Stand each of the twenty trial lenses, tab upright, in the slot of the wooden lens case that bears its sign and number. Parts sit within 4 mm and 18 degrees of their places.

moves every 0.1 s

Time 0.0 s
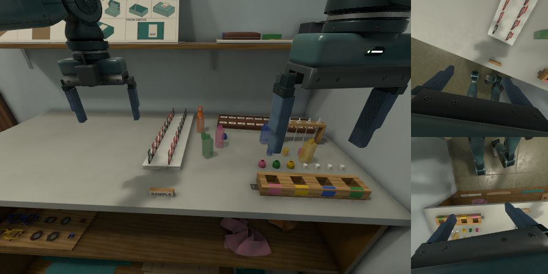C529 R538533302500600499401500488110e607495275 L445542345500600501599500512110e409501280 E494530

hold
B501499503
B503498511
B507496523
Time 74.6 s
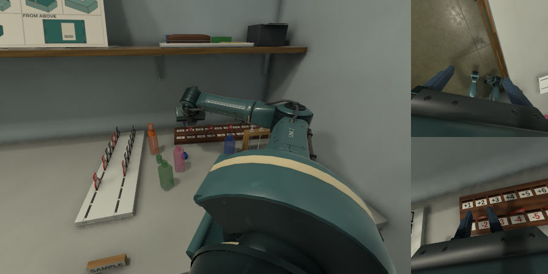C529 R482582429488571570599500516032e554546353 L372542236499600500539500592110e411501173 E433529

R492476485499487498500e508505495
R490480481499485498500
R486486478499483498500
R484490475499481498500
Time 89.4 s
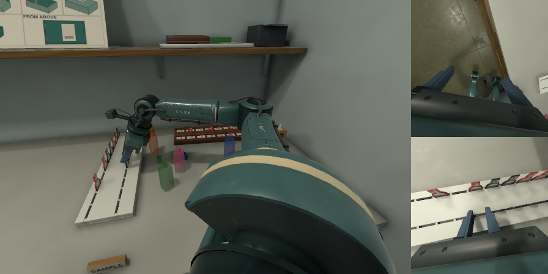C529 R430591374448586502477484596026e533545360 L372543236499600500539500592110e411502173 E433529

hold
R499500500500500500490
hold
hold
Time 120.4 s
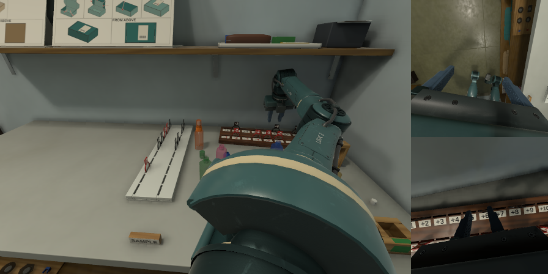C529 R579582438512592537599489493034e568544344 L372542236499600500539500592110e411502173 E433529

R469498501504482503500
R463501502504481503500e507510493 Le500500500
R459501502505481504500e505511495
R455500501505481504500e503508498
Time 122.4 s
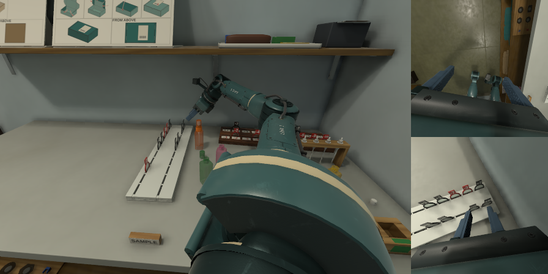C529 R481579439437573526527489596034e547545356 L372543236499600500539500592110e411502173 E433529

R472505496505482503500
R477505496504486502500
R483506496502491501500
R491505498501496501500
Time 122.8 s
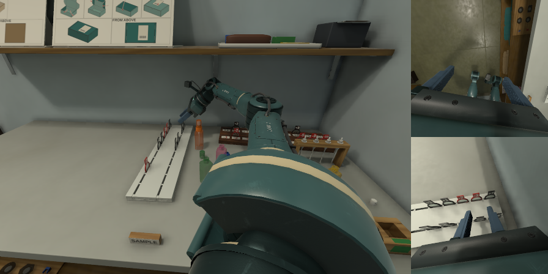C529 R471582437430570515506484599034e538544358 L372543236499600500539500592110e411502173 E433529

R498504499
hold
R500500500
hold
hold
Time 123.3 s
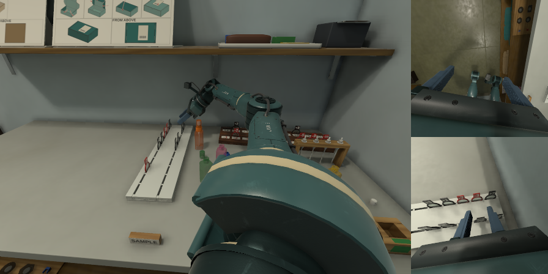C529 R470583437430570516506484599034e538544358 L372543236499600500539500592110e411502173 E433529

R500510501
R500519501500500500495
R500519501
R500512500500500500497
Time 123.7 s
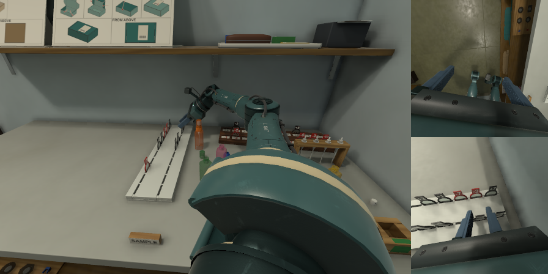C529 R470589437430570516506484599026e537545359 L372543236499600500539500592110e411502173 E433529

R500506497
R500502496
R500500497
hold
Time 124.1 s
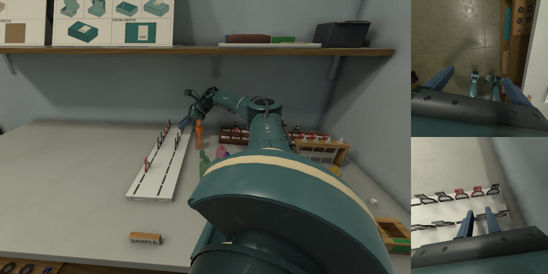C529 R470590436430570516506484599026e539545358 L372543236499600500539500592110e411502173 E433529

hold
R500500500500500500490
hold
hold
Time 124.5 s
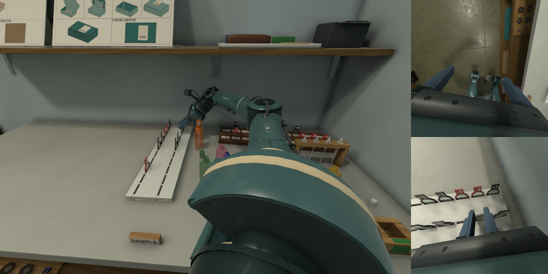C529 R470590436430570516506484599019e539545358 L372543236499600500539500592110e411502173 E433529

hold
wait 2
R500496500
R500491500
R501485500
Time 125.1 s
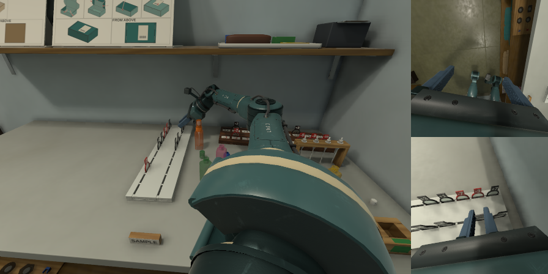C529 R470587436430570516506484599019e539545358 L372543236499600500539500592110e411502173 E433529

R503480500500501500500
R515479501500503500500
R530481502500506500500
R544484501500510500500
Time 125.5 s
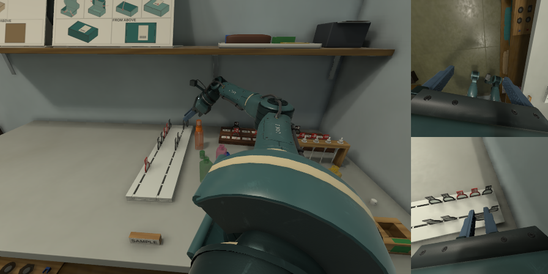C529 R479579436431570520513484598019e544545357 L372543236499600500539500592110e411502173 E433529

R551485499500513501500e540511483 Le500500500
R555488498499515501500
R556492497499516501500
R557494496499518500500
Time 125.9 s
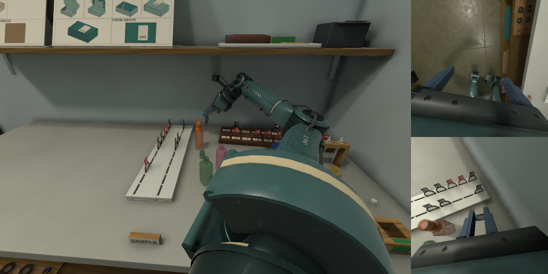C529 R503574436437569535535485593019e561549348 L372543236499600500539500592110e411502173 E433529

R557495496500519500500e533509475
R557496496500519500500e529509475
R558497496499519500500
R558498496499519500500
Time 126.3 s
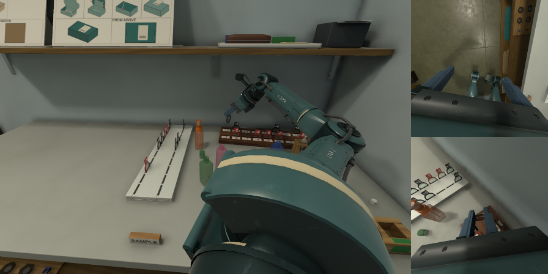C529 R527572434449570551559485579019e574552337 L372543236499600500539500592110e411502173 E433529

R558499496500519501500
R558500495500519501500e520502474
R559500494499520500500e517501476
R558501494499520500500e515499477
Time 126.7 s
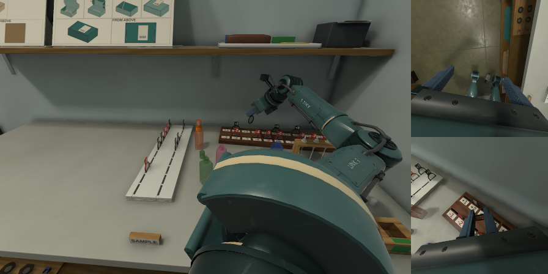C529 R552571432465569563579486559019e583553327 L372542236499600500539500592110e411502173 E433529

R559502494499519500500e513497479
R559503495500519501500e511498481
R559503495500520500500e509498484
R559504494499520500500e507498486
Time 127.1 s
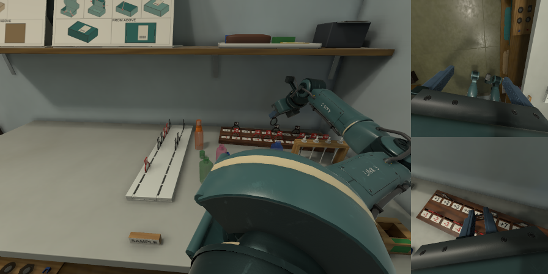C529 R577572430484569570593487535019e588552318 L372542236499600500539500592110e411501173 E433529

R559505495499519500500
R559507496500519500500
R559509498500518500500
R559510500500517500500
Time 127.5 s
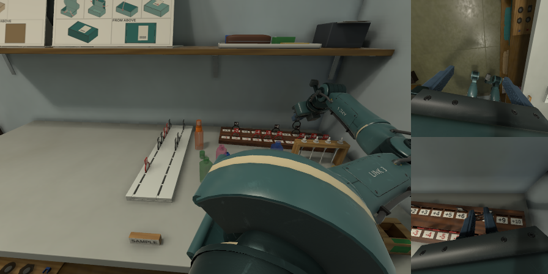C529 R602575429503569572599487509019e590550315 L372543236499600500539500592110e411502173 E433529

R557511502500515500500
R553513504500514500500e492503517
R547513506500512500500
R535513506500510500500
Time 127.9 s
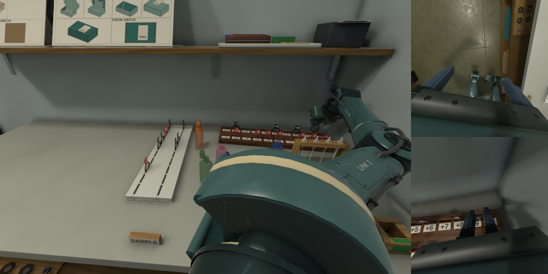C529 R624580430516570570599488490019e586551322 L372542236499600500539500592110e411502173 E433529

R523510504500507500500
R511507503500504500500
R503504502
hold
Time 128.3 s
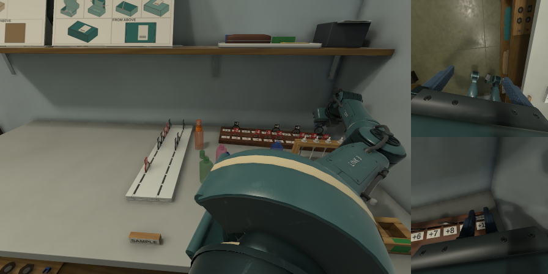C529 R628583431519570569598488484019e584551326 L372542236499600500539500592110e411501173 E433529

R499501500
hold
hold
hold
R501500501
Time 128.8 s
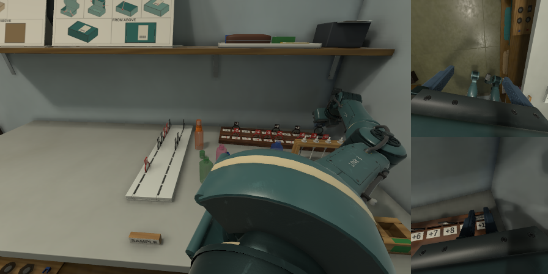C529 R628583431519570569598488484019e584551326 L372542236499600500539500592110e411501173 E433529

R501501502
R500503502
R500505501
R500505500
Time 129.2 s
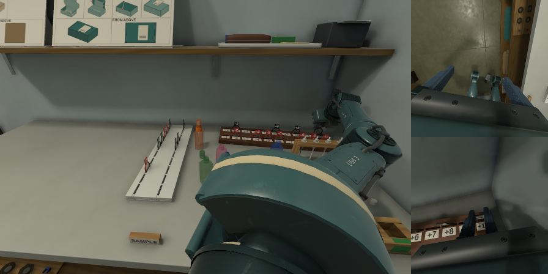C529 R628585432519570569598488485019e583551327 L372542236499600500539500592110e411501173 E433529

R500505500
R500505500
R500506500
R500506500
